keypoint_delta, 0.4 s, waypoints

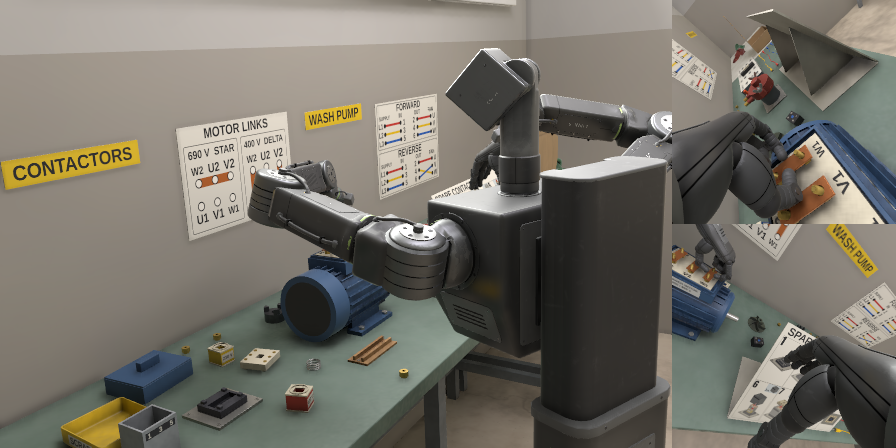R 328 297 1490, 0 100 0, -55 0 84, 81, tips 13 -10 103, 18 89 104, 3 90 105, -11 90 102, -24 88 86. L 7 419 1534, 0 100 0, -56 0 -83, 6, tips 15 -25 90, 16 -50 92, 5 -38 54, -8 -35 49, -19 -35 43. Base. Camera 599, -2 23 97, 100 7 0

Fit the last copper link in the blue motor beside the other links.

R499499500500501500500501500 L500500500503501504498501496m500500500r500501501l500500500 B500500500
